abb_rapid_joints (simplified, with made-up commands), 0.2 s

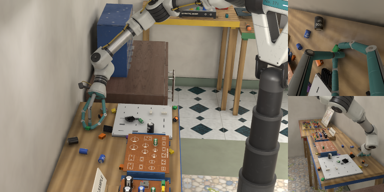R joints 25 70 -60 60 157 -36 81, 507 -568 5, 63 40 -67, -57 -36 -74, 19, tips 0 19 187, 15 4 197, -13 4 197. Torso joints 524. Base. Camera 1498 844 1033, -61 -65 -45, -74 67 2
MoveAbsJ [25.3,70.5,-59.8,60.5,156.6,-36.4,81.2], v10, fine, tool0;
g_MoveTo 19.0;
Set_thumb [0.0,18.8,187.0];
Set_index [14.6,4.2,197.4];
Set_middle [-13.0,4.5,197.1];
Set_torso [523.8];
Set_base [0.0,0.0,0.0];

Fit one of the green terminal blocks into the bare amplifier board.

MoveAbsJ [25.1,73.0,-60.1,65.1,155.1,-34.5,81.6], v100, fine, tool0;
g_MoveTo 3.5;
Set_thumb [0.0,19.0,186.9];
Set_index [-2.2,3.0,192.0];
Set_middle [2.8,3.2,192.1];
Set_base [0.0,-0.2,0.0];
